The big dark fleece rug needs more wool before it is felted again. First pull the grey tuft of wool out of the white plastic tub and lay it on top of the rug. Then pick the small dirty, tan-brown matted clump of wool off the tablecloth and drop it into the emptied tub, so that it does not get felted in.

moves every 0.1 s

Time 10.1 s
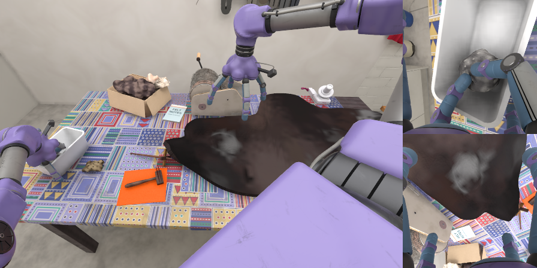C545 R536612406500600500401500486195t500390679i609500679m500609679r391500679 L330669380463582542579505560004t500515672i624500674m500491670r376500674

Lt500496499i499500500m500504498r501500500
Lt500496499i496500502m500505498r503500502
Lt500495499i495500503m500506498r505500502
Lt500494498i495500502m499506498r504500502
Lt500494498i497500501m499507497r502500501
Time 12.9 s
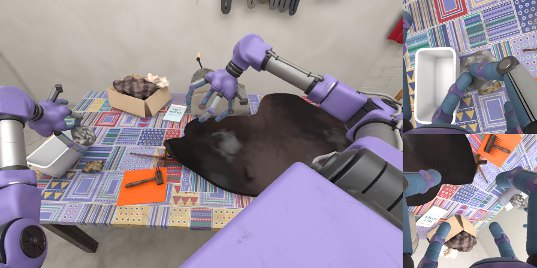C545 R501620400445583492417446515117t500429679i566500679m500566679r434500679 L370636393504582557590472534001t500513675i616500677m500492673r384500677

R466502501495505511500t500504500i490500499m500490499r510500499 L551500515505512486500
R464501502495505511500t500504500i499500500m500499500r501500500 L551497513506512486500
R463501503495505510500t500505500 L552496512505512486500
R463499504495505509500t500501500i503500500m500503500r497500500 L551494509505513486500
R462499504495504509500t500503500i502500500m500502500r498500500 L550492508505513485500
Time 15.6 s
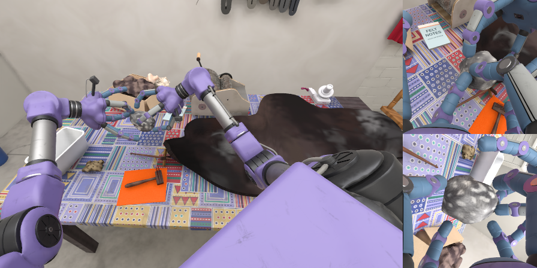C545 R443632401420558487443430543102t500439679i560500678m500560678r440500678 L426625400567551554567427485001t500513675i616500677m500492673r384500677

R491505498t500504499i495500499m500495499r506500499
Rt500501500i499500500m500499500r501500500
Rt500505499i493500499m500493499r506500499
Rt500504500i496500500m500496500r504500500
Rt500511500i489500500m500489500r511500500
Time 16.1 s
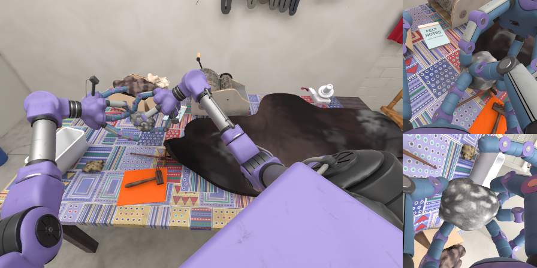C545 R439634401420558487443430543091t500444678i555500678m500555678r445500678 L426625400567550554567427485001t500513675i616500677m500492673r384500677

Rt500511501i489500501m500489501r511500501
Rt500511500i489500500m500489500r511500500
Rt500503499i497500499m500496499r504500499
Rt500508498i490500497m500489497r510500497
Rt500511496i485500495m500484495r515500495
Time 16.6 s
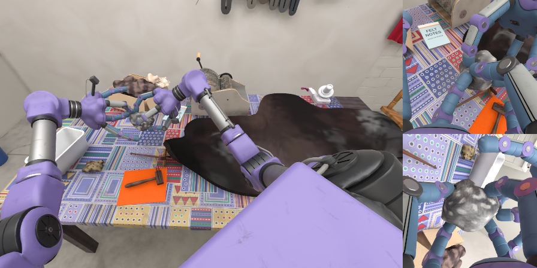C545 R439634401420558487443430543071t500454678i544500678m500545678r456500678 L426625400567550554567427485001t500513675i616500677m501492673r384500677

Rt500512496i485500495m500484495r515500495
Ri488500496r512500496
Rt500506499m500490497
Ri493500498
Rt500505499m500491497r506500498
Rt500505499i493500499m500491497r506499499
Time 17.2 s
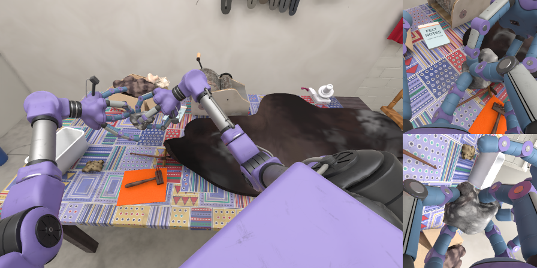C545 R439634401420558487443430543049t500465676i532500675m500534676r469501675 L426625400567550554567427485001t500513675i616500677m500492673r384500677

Rt500505499m500491497r507499499
Rt500505499i493500498m500491497
Rt500506498i492500497m500490497r507499498
Rt500506498i492500497r507499498 Lt500497499i499500500m500504498
Rt500506498 Lt500522509i498500501m500479510r502500501
Rt500506498i492500497m500490496r507499497 Lt500559513i496500501m500440515r504500502
Lt500583506i495500501m500419511r505500502
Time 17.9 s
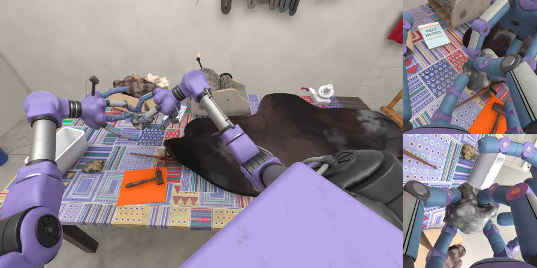C545 R439634401420558487443430543043t500468676i529500675m500530676r472501676 L426625400567550554567427485019t500523680i615500678m500484677r385500677

Rt500506498r507499497 Lt500572496m500426500r505500501
Lm500453494
Ri493500498m501492497r507499497 Lt500518494m500470492r501500500
hold
Rt500506498r507499497 Lt500504498
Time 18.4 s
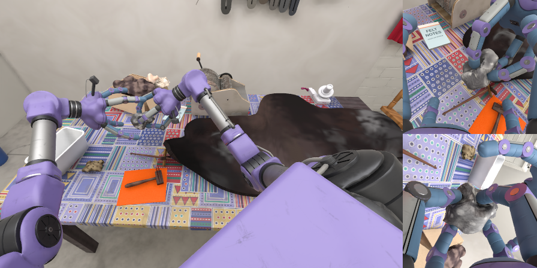C545 R439634401420558487443430543040t500469676i528499676m500529676r473501675 L426625400567550554567427485195t500608679i610500679m500393680r390500679

Ri493501497m500492497
Rr508499498 Lt500501500
R505497501t500506498i492501497 L496497497t500486500i487500500m500512499r513500500
R512492502m501492497 L489492491t500486500
R525490505500500498500t500506498m501491497r508499497 L480490484499500503500i488500500m500511500r512500500
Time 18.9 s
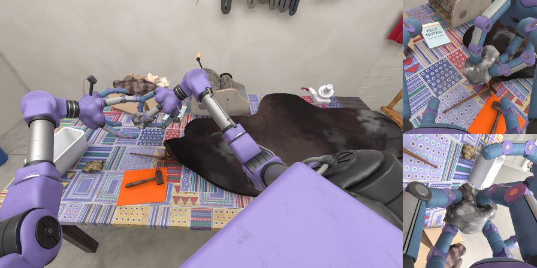C545 R442633401420558487443430543039t500470677i527500676m499528676r474501676 L424624399567550554567427485179t500599679i599500679m500400679r400500679

R538493508500500495500m501492497 L471493478498501507500t500494500i489500500m500511500r511500500
R548501511500501492500i494500498m501493498r506499498 L470502478496502511500t500495500i488500500m500512500r512500500
R551510512499501490500t500504499i496500499m501495498r504499499 L474514483494503515500t500495500i488500500m500511500r512500500
R551515512499501489500t500503499i497500499m501496499r503499499 L480523488493503518500t500494500i488500500m500511500r511500500
R551517512499501488500t500502499i498500499m501497499r502499499 L480525491493503519500t500493500i488500500m500512500r512500500
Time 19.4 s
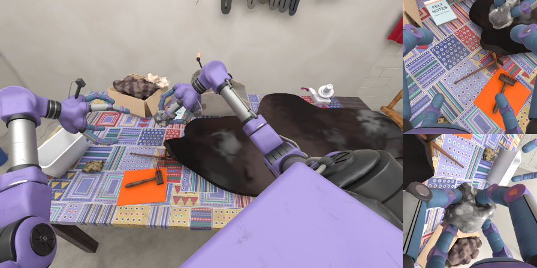C545 R465635407428569489434439545040t500469678i528499677m500529677r473501677 L410628389556567548581442488155t500590679i583500679m500415679r417500679

R551515512500502488500t500502500i499501500m500499500r501499500 L479523490493502520500t500492500i488500500m500512500r512500500
R552514512500502488500t500501500i500501500m500499500r500499500 L477521490493502520500t500491500i488500500m500512500r512500500
R553513512500502487500m500499499r500499500 L476518490493502519500t500490500i488500500m500512500r512500500
R552512511499501487500m501498499 L473516490493502519500t500490500i488500500m500512500r512500500
R552511511499501488500t500502499i499500499m501498499 L471514490494502520500t500491500i489500500m500512500r512500500
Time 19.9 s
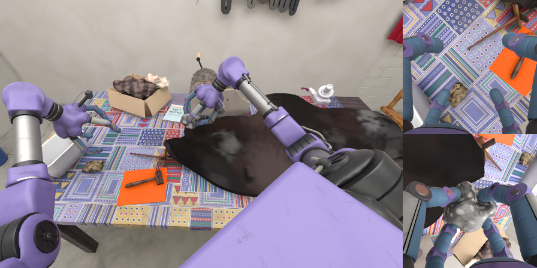C545 R493642413445583490424455547046t500467679i532500678m499533679r468500679 L397639383531588537595471489123t500576679i565500679m500434679r434500679

R553510511500502488500i499500500r502500500 L471513490494502520500t500490500i495500500m500505500r505500500
R554509510500502488500 L471514490493502519500t500489500i496500500m500505500r505500500
R553509510499501488500 L470518490493502519500t500488500m500503500
R554508511499501488500 L470524491494502519500t500499499i495500499m500505499r505500499
R553506510500502488500m500497499 L472533492494502518500t500495499i488500498m500512498r511500498
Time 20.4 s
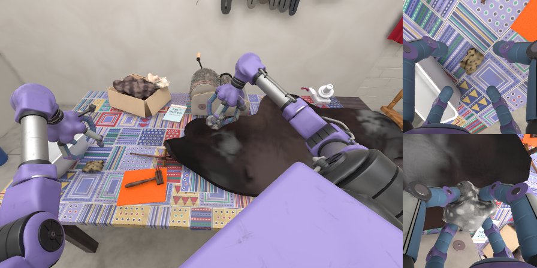C545 R522648419463592491418472550048t500466679i534500679m500534679r467501680 L380648378501597526599503487100t500561679i558500679m500442679r443500679

R554505510500502488500r503499499 L478534494495502514500t500497500i497500500m500503500r503500500
R554505509500501488500t500502500 L486528496497501509500t500490499i492500498m500509498r509500498
R553505509500501489500m500497499 L493518498499500505500t500500501i504500501m500497501r496500501
R551506508500502489500r502499499 L498509499t500500501i506500501m500495501r494500501
R548510508500502490500 L500503500500500501500t500502501
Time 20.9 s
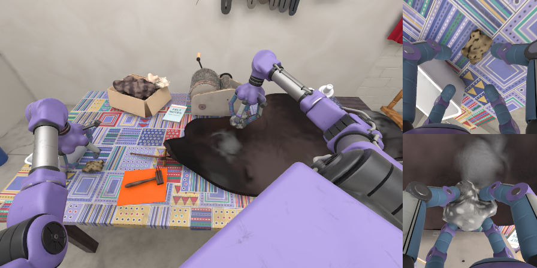C545 R548650423480598492415487552049t500465680i534500679m500534679r467500680 L373660376487597521597516484088t500557678i552500678m500449678r449500678

R543515507500501490500m500497499
R535521506500501492500 Lm500498500
R526526505500501494500
R519530503500501495500
R511531501
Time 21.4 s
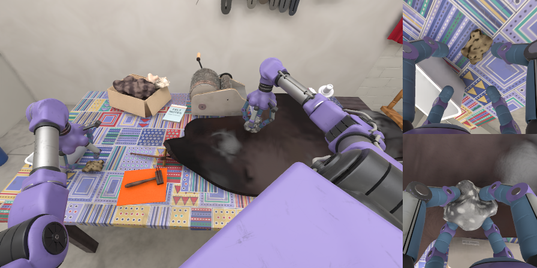C545 R568662427494599491416499554050t500465680i534500679m500534680r466500680 L373660376486597521597517484095t500558679i557500679m500443679r443500679

R505528501
R502524500
R500516500t500499499i501500499m500501499r499500499
Rt500484501i516500501m500516501r484500501
Rt500469500i532500500m500531500r468500500
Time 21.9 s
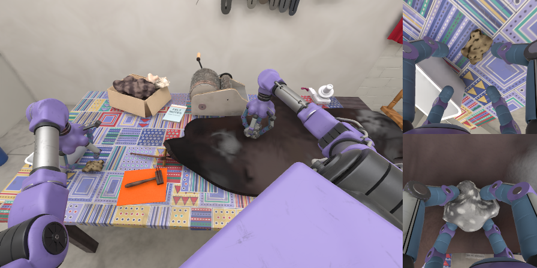C545 R569672427495600492416500554059t500460680i538500680m500539680r462500680 L373660376487597521597517484095t500558679i557500679m500443679r443500679

R500500500i534500499m500533499r466500499
Rt500477498i525500499m500528498r475500498
Rt500489498
R500500500t500494499m501510498
hold
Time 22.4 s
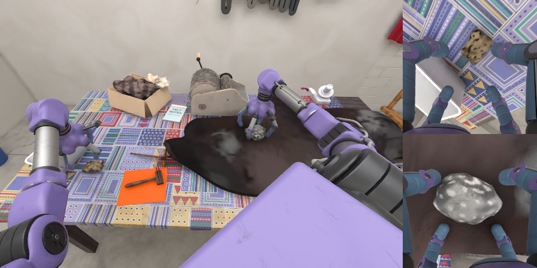C545 R569672427495600492416500554127t500428679i572500679m500574678r429500679 L373660376487597521597517484095t500558679i557500679m500443679r443500679

hold
Rm500501500
hold
Rm500499501r498499500
hold
R500499500m500498501 L500501500t500502500i502500500m500498500r497500500
R500491500m499498501r498500500 L500506502501503501500
R501481500m499497500 L499514504502507501500i502500500m500498500r498500500
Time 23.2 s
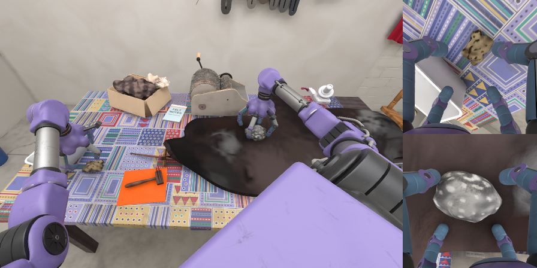C545 R569670427495600492416500554127t500427679i572500679m500574679r427499679 L373662376486597522597518482098t500559679i559500679m500441679r441500679

R501469501r499500500 L499525505503512501500
R501459501m500499500r501500500 L498534505503514501500
R502452500 L499539504502510501500
R505450499 L499539503502505501500t500499500i499500500m500501500r501500500
R506453499499500500500 L500532502t500495499i494500499m500506499r506500499
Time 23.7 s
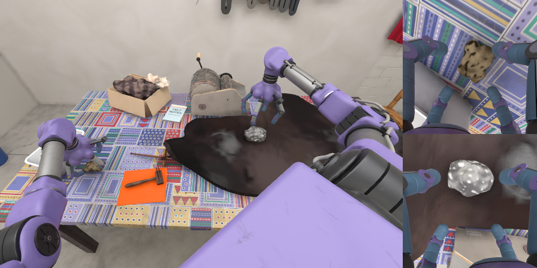C545 R571647427495600492416500554125t500427679i572500679m500573679r427500679 L372680378489596527592520467098t500559679i559500679m500441679r441500679

R507457499 L500524500t500495500i495500500m500505500r505500500
R506468499 L500512501t500499500i499500500m500501500r501500500
R505479499 Lt500496499i495500499m500505499r505500499
R502490499 L500501501t500499500i500500501m501500500r501500500
Lt500496499i495500499m500505499r505500499
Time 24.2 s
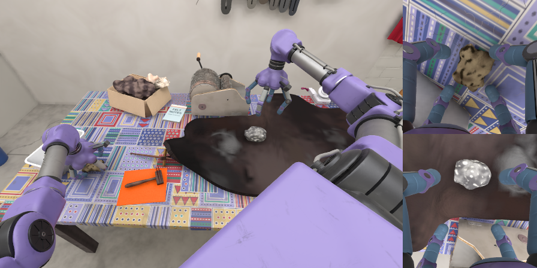C545 R573635427495600492416501554125t500427679i572500679m500573679r427500679 L372685379489596527592520467088t500554678i554500679m500446678r447500678

L500500500t500497499i495500499m500505499r505500499
Lt500499500i497500499m500502500r502500500
Lt500498500i496500500m500504500r504500500
Lt500501501i500500501m500500501r500500501
Lt500497500i496500500m500504500r504500500
L500501500t500500501i499500500m500500501r501500500
Lt500497499i495500499m500505499r505500499
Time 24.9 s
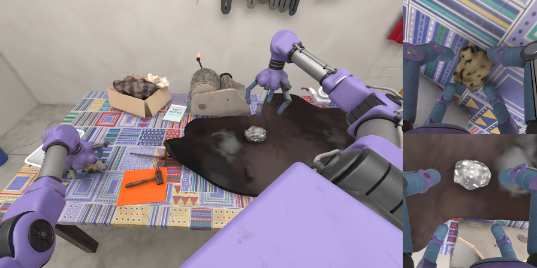C545 R573635426495600491416501554125t500427679i572500679m500573679r427500679 L372685379489595528592520467079t500550679i548500678m500452678r452500678

L500501500t500500501i500500501m500501500r501500500
Lt500496499i495500499m500505499r505500499
Lt500500501i500500501m500500501r500500501
Lt500496499i495500499m500505499r505500499
Lt500499500i499500500m500501500r500500501
Lt500496499i495500499m500505499r504500499
L500501500t500501501i500500501m500499501r499500501
Lt500497499i496500499m500504499r504500499
Lt500500501i500500501m500499500r500500501
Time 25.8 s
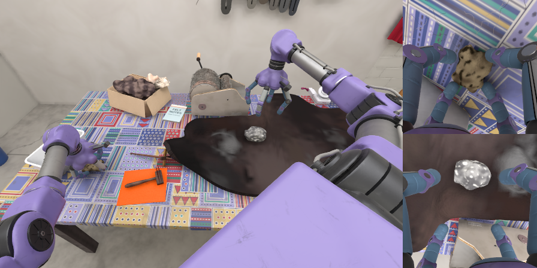C545 R573635426495600491416501554125t500427679i572500679m500573679r427500679 L372685379489595528592520467067t500545678i541500678m500458678r458500678

Lt500497499i496500499m500504499r505500499
hold
Lt500497499i496500499m500504499r504500499
L500501500m500503500
Lt500498500r502500500
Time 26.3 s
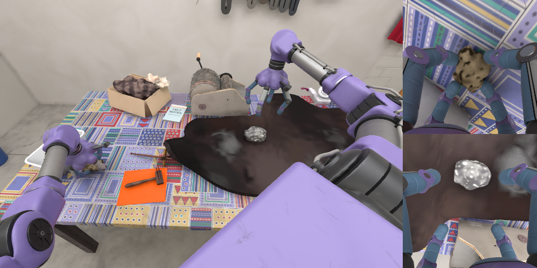C545 R573635426495600491416501554125t500427679i572500679m500573679r427500679 L372685379489595528592520467062t500543677i538500677m500461677r462500677

Lt500498500i498500500m500502500
Lm500502500r502500500
Lt500498500i498500500m500502500
Lt500498500i498500500m500502500r502500500
Lm500502500
L500498500t500498500i498500500m500503500r502500500
L500490500t500498500
L500480500t500498500i498500500r502500500
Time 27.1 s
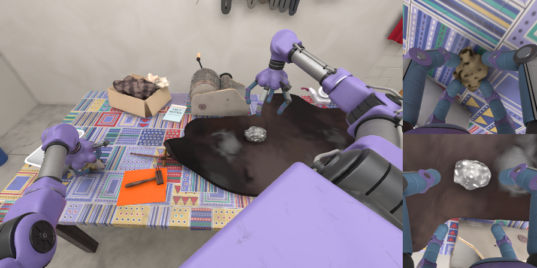C545 R573635426495600491416501554125t500427679i572500679m500573679r427500679 L372683379489595528592520467054t500539678i534500677m500466677r466500677

L500466500501499500500t500498499i498500499m500502499r502500499
L500455500502498500500i497500499m500502499r502500499
L498449500503496501500t500498500
L494448501505494501500m500502500
L483458506508491501500i499500500r501500500
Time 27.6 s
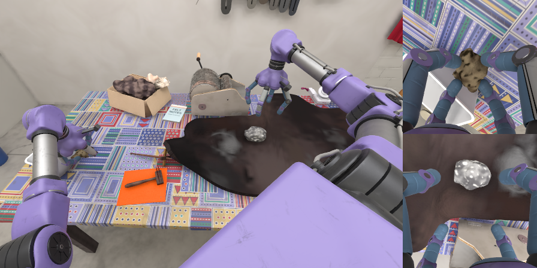C545 R573635427495600491416501554125t500427679i572500679m500573679r427500679 L370659379486593533594523475050t500537678i532500676m500467677r467500677

L471470511511488501500t500499500m500502500r502500500
L461485514512486501500i499500500
L456494514513486501500t500498500r502500500
L454500513513486502500i498500500m500502500
L452500512513486502500r502500500
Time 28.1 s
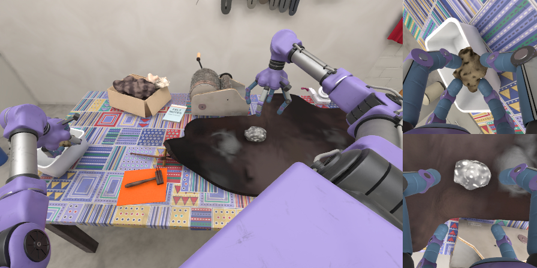C545 R573635427495600491416501554125t500427679i572500679m500573679r427500679 L349653386474584547596527504047t500536678i531500677m500469677r469500677

L454500510513486502500t500498500i498500500
L457499508512487502500i498500500m500502499r502500500
L468500505510491502500t500498499m500503499r502500500
L478499504507494502500t500498499i498500500r502500500
L489500501
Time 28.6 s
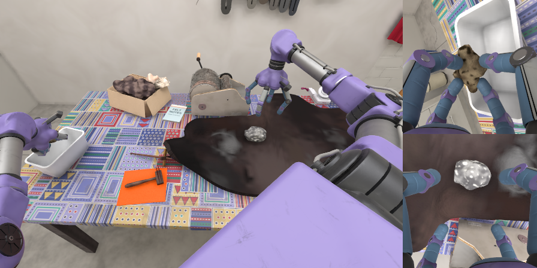C545 R573635427495600491416501554125t500427679i572500679m500573679r427500679 L332652390463575555593527525043t500533677i528500677m500471677r471500677

hold
L500501500m500502500r501500500
Lt500499500
hold
Li499500500r502500499
L500503499500500499500t500498500m500502499
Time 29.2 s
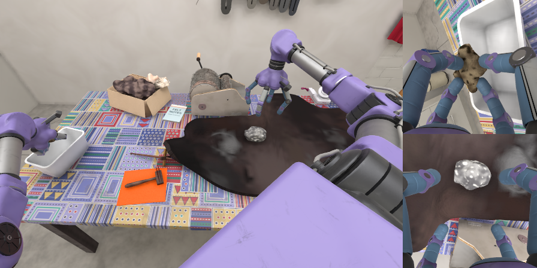C545 R573635427495600491416501554125t500427679i572500679m500573679r427500679 L331652390463575555593527525041t500533677i527500677m500472677r472500677

L501507497500501496500
L502511495499502494500i499500500
L502514494499502492500i499500500r502500500
L503514495499502492500t500499500m500502500
L502511495499502493500i499500500
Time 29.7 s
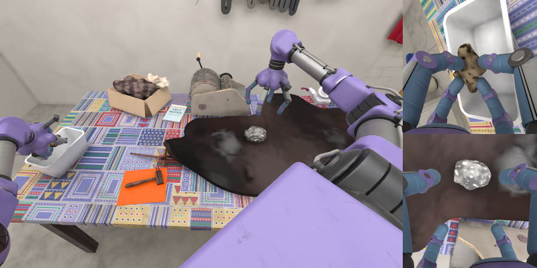C545 R573635427495600491416501554125t500427679i572500679m500573679r427500679 L333658387473579555596517522039t500531678i526500677m500472677r473500677

L502507497499502495500t500501500i502500500m500499500r498500500
Lt500512501i515500502m500486502r485500502
Lt500524501i529500502m500473502r472500502
L500500499t500525501i531500502m500471502r470500502
Lm500479500
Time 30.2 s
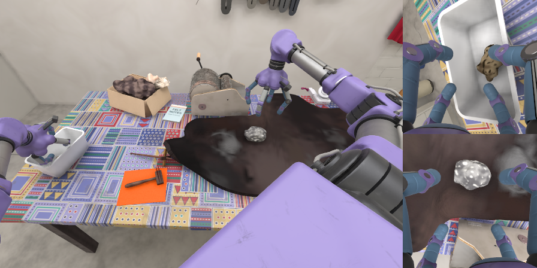C545 R573635426495600491416501554125t500427679i572500679m500573679r427500679 L333660387477580555597514521089t500556679i553500679m500447679r447500679

hold
hold
hold
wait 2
L501491499
L502481498
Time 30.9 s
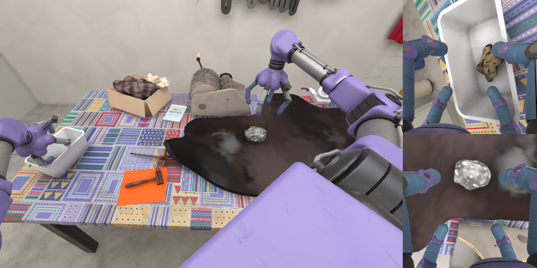C545 R573635426495600491416501554125t500427679i572500679m500573679r427500679 L333658387477580555597514521099t500559679i560500679m500440679r440500679

L504472495
L505467491
L506465486t500511500i510500500m500490500r490500500
L509464480t500513500i512500500m500488500r487500500
L511465476i511500500
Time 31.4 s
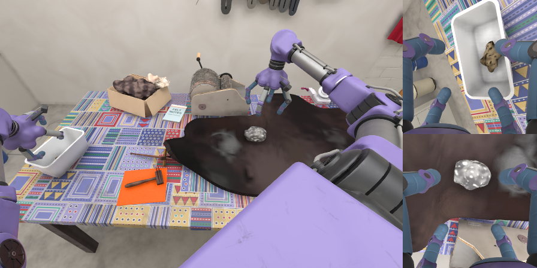C545 R573635426495600491416501554125t500427679i572500679m500573679r427500679 L336641381476580555597514521114t500568679i566500679m500434679r433500679

L512466473
L512470472
L509477477
L506486485
L502494494
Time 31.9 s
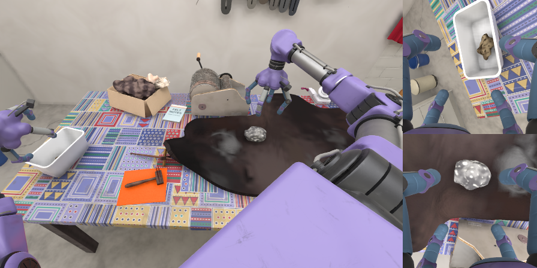C545 R573635427495600491416501554125t500427679i572500679m500573679r427500679 L341628369476580555597514521124t500572679i572500679m500429679r428500679

L501498498
hold
hold
hold
hold
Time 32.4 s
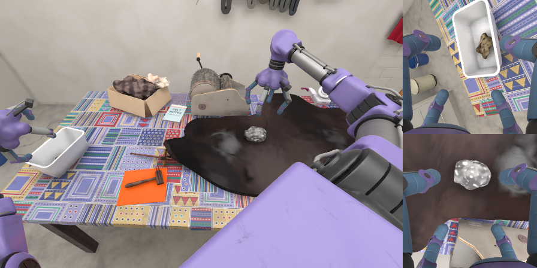C545 R573635426495600491416501554125t500427679i572500679m500573679r427500679 L342627368477580555597514521124t500572679i572500679m500429679r428500679

hold
hold
hold
hold
hold
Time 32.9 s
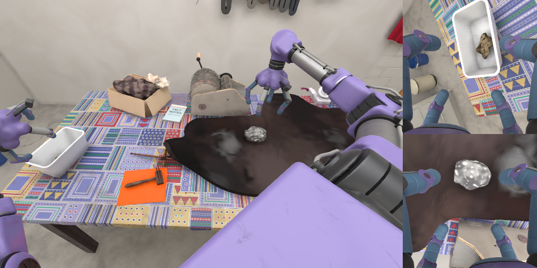C545 R573635426495600491416501554125t500427679i572500679m500573679r427500679 L342627368477580555597514521124t500572679i572500679m500429679r428500679

done
